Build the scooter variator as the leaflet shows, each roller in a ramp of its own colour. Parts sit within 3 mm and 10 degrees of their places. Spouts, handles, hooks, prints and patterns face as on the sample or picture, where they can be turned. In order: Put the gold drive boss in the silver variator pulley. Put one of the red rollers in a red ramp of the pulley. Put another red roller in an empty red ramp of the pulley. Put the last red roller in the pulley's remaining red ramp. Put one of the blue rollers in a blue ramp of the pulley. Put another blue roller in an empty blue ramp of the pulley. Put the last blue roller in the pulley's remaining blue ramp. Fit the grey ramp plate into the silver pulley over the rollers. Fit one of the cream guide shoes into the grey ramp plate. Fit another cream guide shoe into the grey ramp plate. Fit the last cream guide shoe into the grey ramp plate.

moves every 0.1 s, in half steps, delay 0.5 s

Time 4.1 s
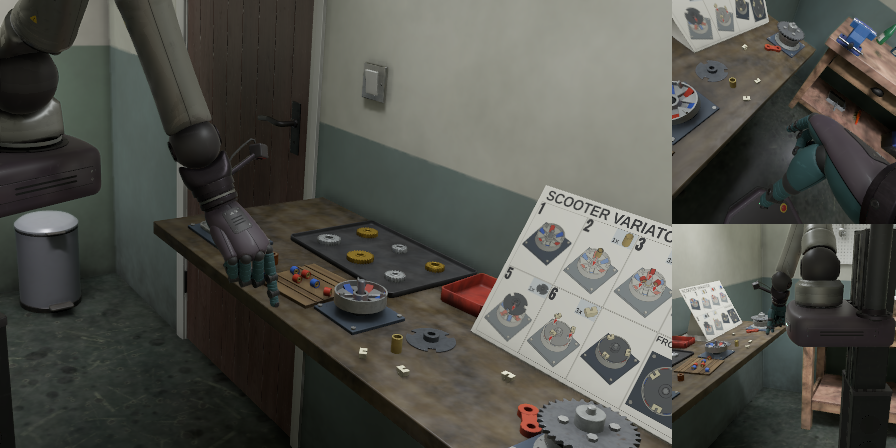C519 R471623529502596528569519430072t515488623i515606624m506544575r490540566l479539560e423486516

B494466500
B492455500
B490447500
B489441500
B488437500
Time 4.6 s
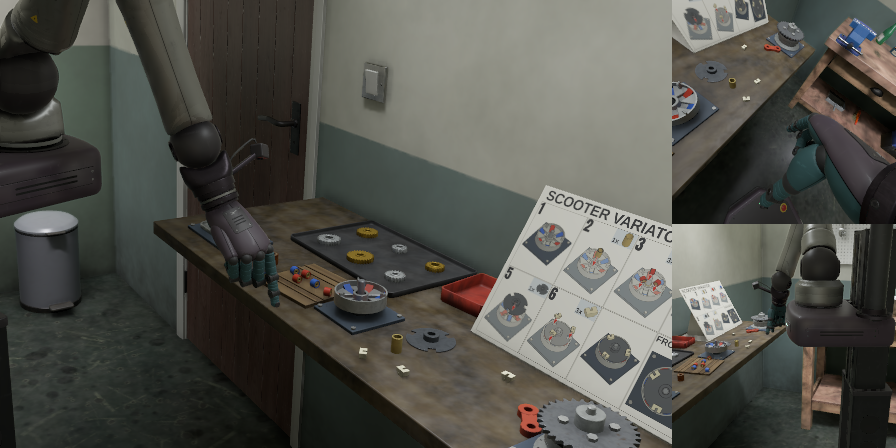C519 R472622529502596528569519430072t515488623i515606624m506544575r490540566l479539560e424486515

B488436501
B489437501
B489441500
B490447500
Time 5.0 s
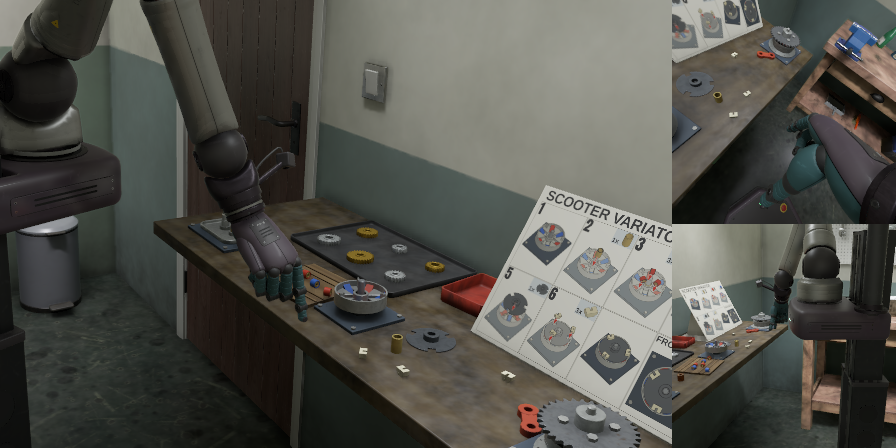C519 R485623516502596528569519430072t515488623i515606624m506544575r490540566l479539560e436486502

B492455500
B494466500
B496478500
B498490500
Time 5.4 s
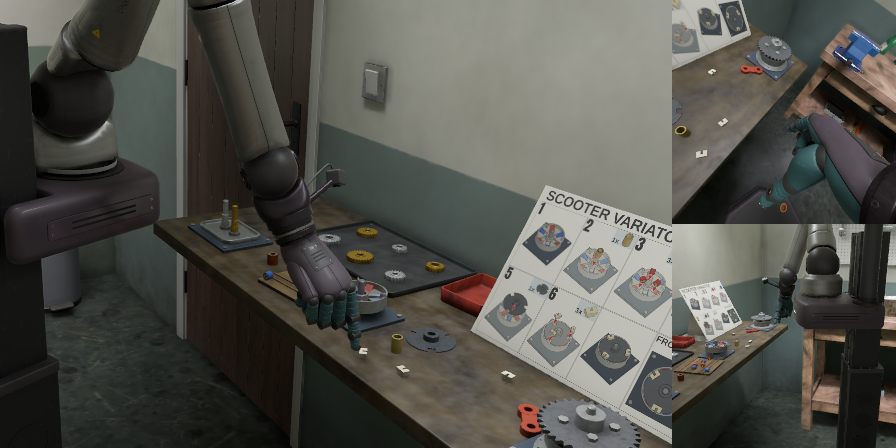C519 R504623496501596528569520430072t515488623i515606624m506544575r490540566l479539560e455486482

hold
hold
hold
hold
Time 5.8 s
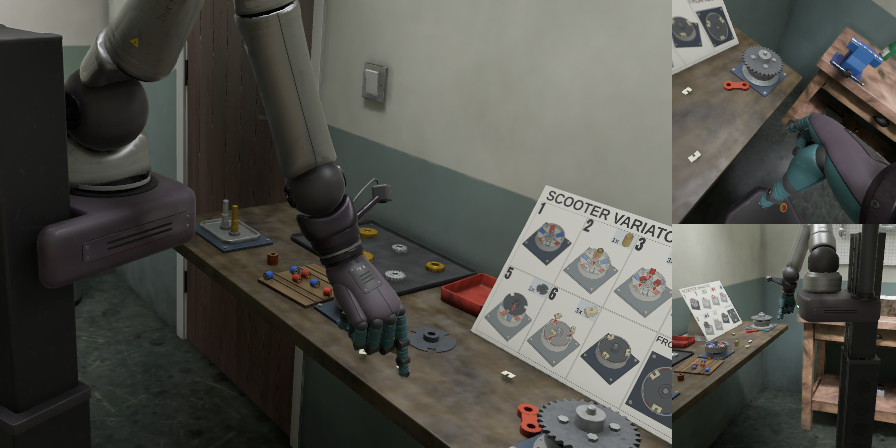C519 R517623482501596528569520430072t515488623i515606624m506544575r490540566l479539560e469486468

hold
hold
hold
hold
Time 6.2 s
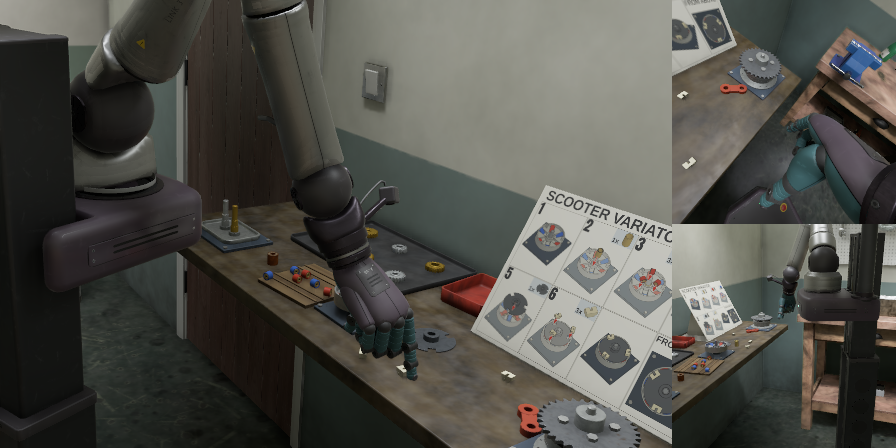C519 R519622480502596528569519430072t515488623i515606624m506544575r490540566l479539560e471486466

hold
hold
hold
hold
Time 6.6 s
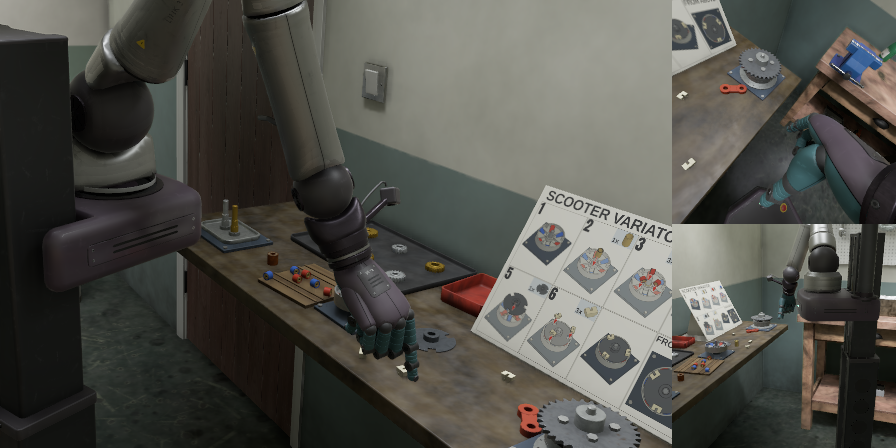C519 R520623480501596528569519430072t515488623i515606624m506544575r490540566l479539560e471486466

R497498501
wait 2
R499486508501502498500t500511502i500489502
R499472519501504496500
R503462548501508492500t500513501i500486501
R505460579502514488500t500510500i500489500
R507468612504518482500t500509499i500490499
R510478632503522480500t500509499i500490499e541510545
R512488645505524476500t500510500i500488500
R512498650503524475500t500511500i500488500
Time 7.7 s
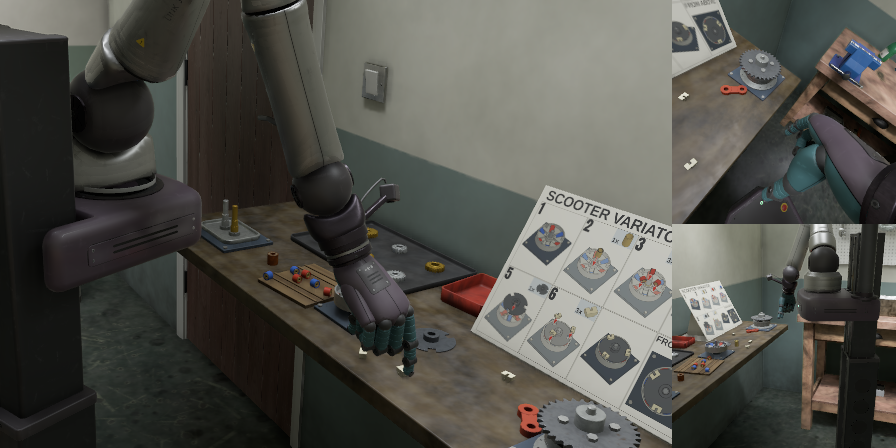C519 R520621480502596528568519430059t515496625i515596626m506544575r490540566l479539560e470485467

R511512652504524474500t500510500i500495500
R510528649504524474500t500509500i500495500
R508556638502524473500t500505499i500491499m500500499r500500499l500500499e621614605
R506580620501524475500t500502500i500497500m500499500r499500500l501500500
